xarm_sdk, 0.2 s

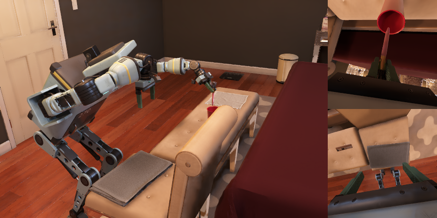R 518 -11 931, 0 0 -100, 0 -100 0, 110. L 641 625 781, 73 -21 -65, 28 96 1, 20. Camera 1292 -1218 1546, -44 79 -42, 88 47 -4
right.set_servo_cartesian([517.9, -10.9, 931.1, 180.0, 0.0, 0.0])
right.set_gripper_position(850)
left.set_servo_cartesian([641.0, 625.0, 781.1, 178.9, 49.2, 162.8])
left.set_gripper_position(158)

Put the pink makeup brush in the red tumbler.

right.set_servo_cartesian([517.8, -11.1, 931.3, 180.0, 0.0, 0.0])
left.set_servo_cartesian([642.6, 631.9, 781.8, 180.1, 50.8, 164.7])
left.set_gripper_position(113)
